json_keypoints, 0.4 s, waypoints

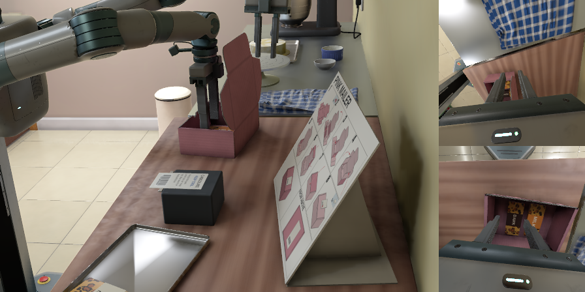R 647 32 80, 0 0 -100, 13 99 0, 68. L 772 269 204, -6 -14 -99, 99 -12 -4, 36. Base. Camera 1027 -1434 619, -22 90 -38, 98 21 -6
{"right": {"points": [647.3, 32.0, 199.7, 641.8, -11.3, 79.6, 652.9, 75.8, 79.8]}, "left": {"points": [779.1, 285.0, 323.1, 799.8, 265.3, 203.3, 744.8, 272.2, 205.6]}, "base": [0.0, 0.0, 0.000]}

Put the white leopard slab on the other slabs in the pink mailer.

{"right": {"points": [627.7, -136.3, 234.1, 621.3, -181.0, 114.0, 634.6, -91.6, 114.1]}, "left": {"points": [779.1, 283.8, 323.3, 799.8, 264.1, 203.5, 744.8, 271.0, 205.7]}}
